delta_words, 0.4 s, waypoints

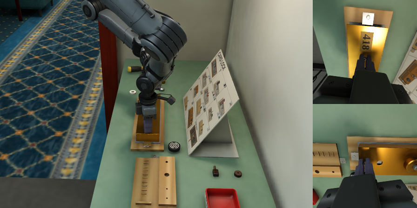R -17 778 1026, 0 100 -1, -19 1 98, 7. L -12 778 1224, 1 100 0, 99 -1 -12, 8. Base. Camera 849, 1 54 84, 100 -2 0

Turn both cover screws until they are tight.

R right 1 cw 30 close 7 L left 1 near 1 cw 31 close 8 B500500500
